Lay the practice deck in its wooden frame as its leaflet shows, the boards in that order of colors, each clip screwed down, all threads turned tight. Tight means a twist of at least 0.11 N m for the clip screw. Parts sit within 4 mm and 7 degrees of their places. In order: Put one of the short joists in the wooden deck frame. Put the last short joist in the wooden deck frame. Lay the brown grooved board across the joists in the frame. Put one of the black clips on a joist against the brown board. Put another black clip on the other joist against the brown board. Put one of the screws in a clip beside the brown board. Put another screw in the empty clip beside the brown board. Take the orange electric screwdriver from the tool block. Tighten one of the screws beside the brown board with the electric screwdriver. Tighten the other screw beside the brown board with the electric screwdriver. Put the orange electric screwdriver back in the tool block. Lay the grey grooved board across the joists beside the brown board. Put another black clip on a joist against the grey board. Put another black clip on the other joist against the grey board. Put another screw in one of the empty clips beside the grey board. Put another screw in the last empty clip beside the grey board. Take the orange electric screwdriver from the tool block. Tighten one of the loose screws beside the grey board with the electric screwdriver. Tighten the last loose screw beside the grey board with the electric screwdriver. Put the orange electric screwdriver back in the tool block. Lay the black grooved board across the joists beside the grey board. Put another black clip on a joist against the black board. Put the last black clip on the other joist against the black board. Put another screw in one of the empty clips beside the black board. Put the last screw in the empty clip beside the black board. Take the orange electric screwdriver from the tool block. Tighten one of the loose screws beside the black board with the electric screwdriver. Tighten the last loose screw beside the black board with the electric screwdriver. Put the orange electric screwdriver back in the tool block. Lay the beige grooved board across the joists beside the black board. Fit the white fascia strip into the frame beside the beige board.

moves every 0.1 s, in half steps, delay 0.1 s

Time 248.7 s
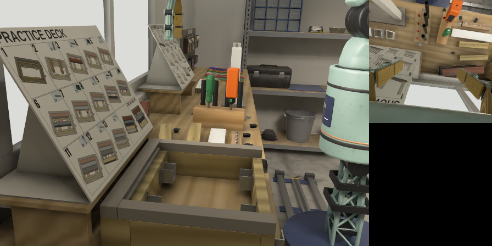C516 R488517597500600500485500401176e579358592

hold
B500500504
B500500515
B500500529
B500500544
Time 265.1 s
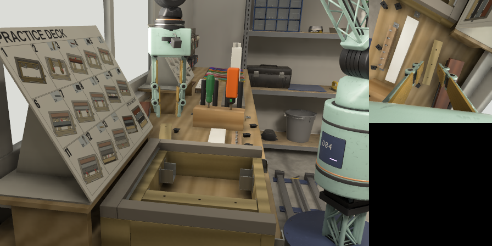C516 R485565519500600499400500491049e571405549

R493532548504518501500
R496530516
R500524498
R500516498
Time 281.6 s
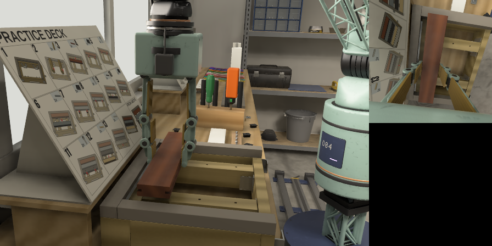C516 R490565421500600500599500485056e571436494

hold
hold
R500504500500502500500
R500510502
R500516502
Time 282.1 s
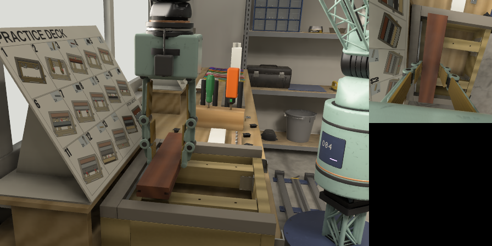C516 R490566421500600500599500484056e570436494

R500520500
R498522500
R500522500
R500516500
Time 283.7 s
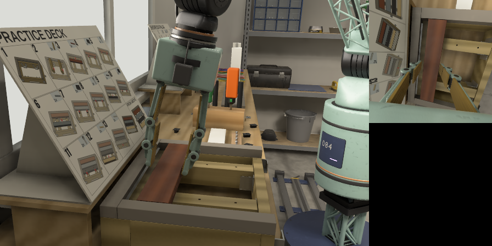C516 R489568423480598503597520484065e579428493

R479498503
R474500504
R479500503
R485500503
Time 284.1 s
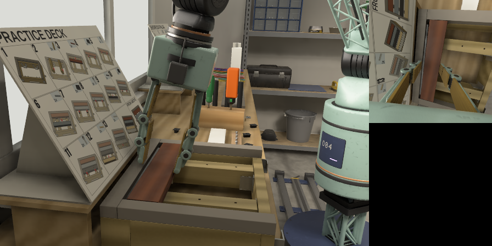C516 R485568424480598503597520484065e577430494

R492502500
hold
hold
hold
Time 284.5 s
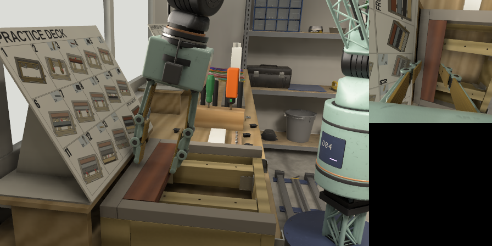C516 R484568424480598503597520484065e576431494

R504490499
R510478500
R524460512500504498500
R539452525499508496500
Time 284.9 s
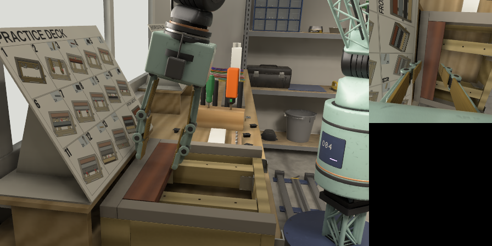C516 R487564425480598503596520483065e579427495

R560464543497514495500
R575486556497516493468
R585500561498516491500
R587500561498518489500
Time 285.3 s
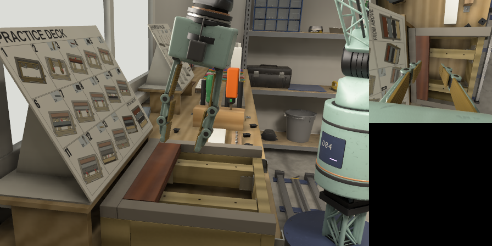C516 R504559437484599502594516470052e588414504

R587500561500518490500
R584502562500518490500
R586500563500518490500
R586498563501518488500
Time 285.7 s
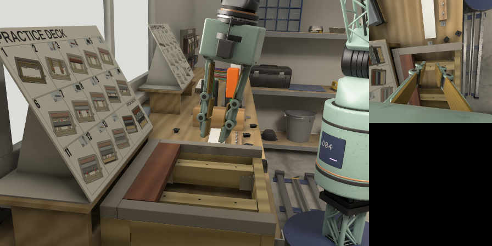C516 R521559449487599502591512459033e597402512

R585500561499518487500
R583504560499516487500
R581512558500516490500
R576526554500518490500
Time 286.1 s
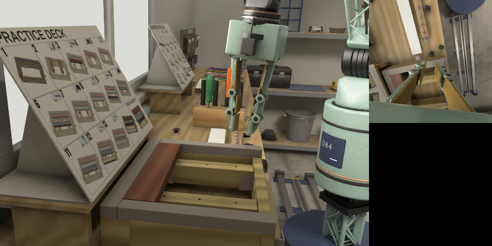C516 R541561463493600501584506447033e606394521

R569544549501518488500
R560560545499516487500
R542572530500512492500
R525570518501508494500
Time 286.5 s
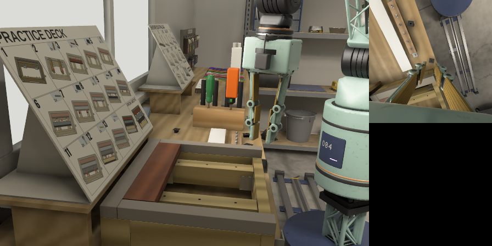C516 R552572471498600500579501438033e605394521

R511556507
R503538503
R502520500
R500514500
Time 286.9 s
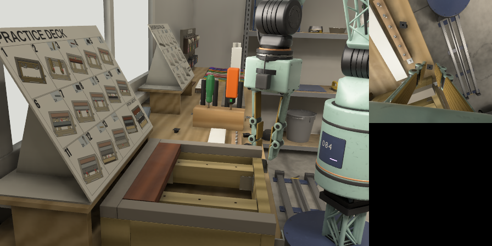C516 R553581471500600501578500437033e600398517

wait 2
R500500500
hold
R500502500
R500506500
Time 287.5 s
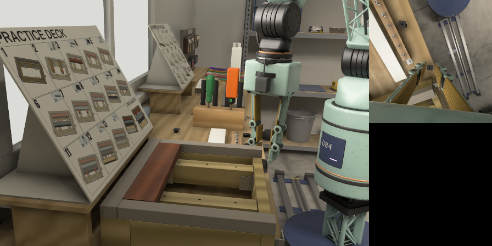C516 R553582472500600500578500437033e600399516

R500512500
R500520502
R500526502
R498526500
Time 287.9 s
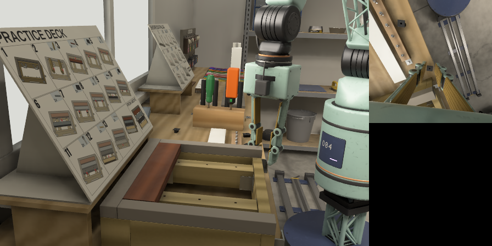C516 R553585472500600501578500437033e598401514

R500520500
R500512500
R500508500
hold
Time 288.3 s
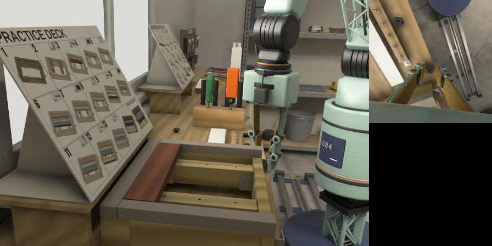C516 R553589472500600501578500437032e596403513

hold
R500500500500500500467
hold
hold
hold
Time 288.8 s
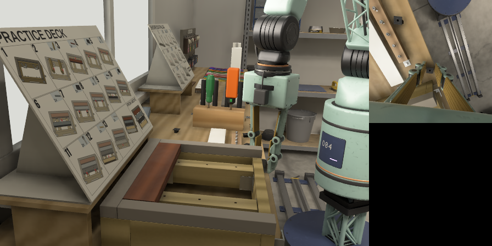C516 R553590472500600501578500437023e596403513

hold
hold
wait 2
R500484500
R500466500
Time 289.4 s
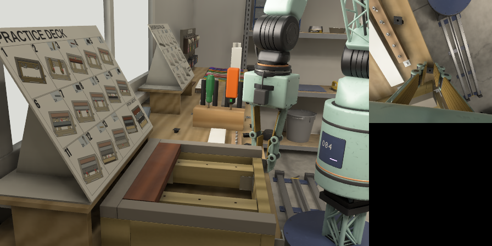C516 R553589472500600501578500437023e596402513

R502440500
R500424498
R497412495500504500500
R489416487500508498500
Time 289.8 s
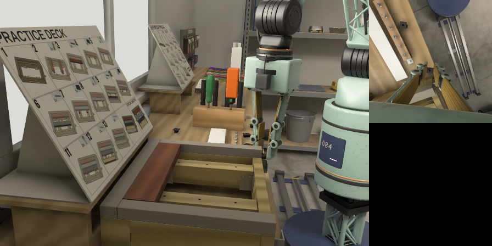C516 R553575472499600500578500437023e605394521

R473432465500518498500
R453450438500528498500
R442476421502532499500
R435494415500534500500
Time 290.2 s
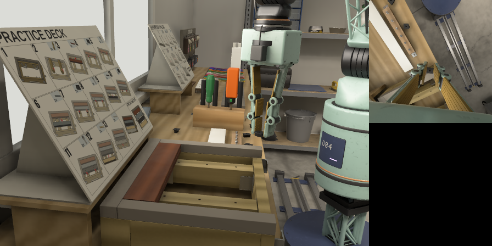C516 R544561460501600501564500424023e604395519

R434504413498534501500
R432504412497534503500
R432504411497534503500
R432504411497534503500
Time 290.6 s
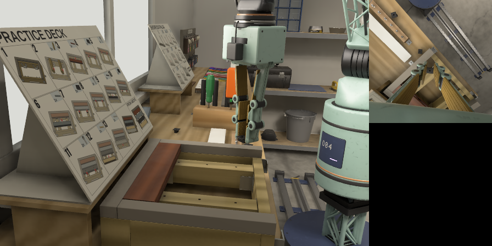C516 R530561441502600502543501410023e595406508

R434504411495534505500
R434504411495534505500
R434504411497534503500
R432506412497534503500
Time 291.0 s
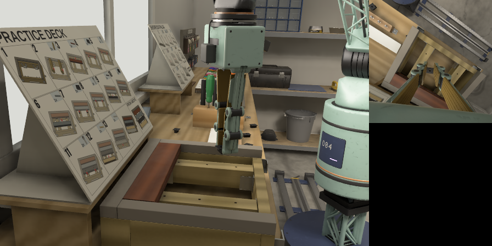C516 R517561425501600501521501402023e586420496

R434504413497534503500
R434506413495534503500
R440528423495534503500
R453546438497530503500
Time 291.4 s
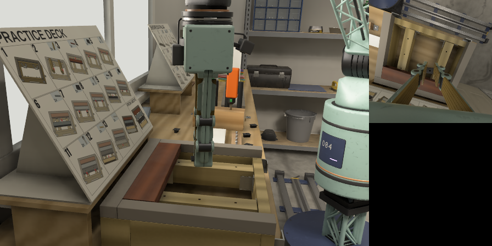C516 R504561406502600502496502400023e577439485

R472548463497518505500
R489538485
R498526500
R500518500
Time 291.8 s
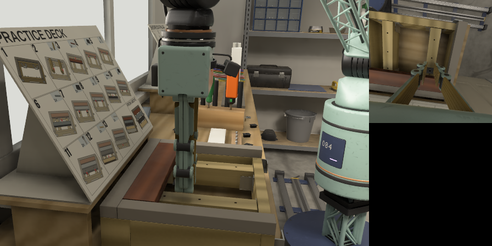C516 R498570400500600501485501401023e574446481

hold
hold
hold
R494502501
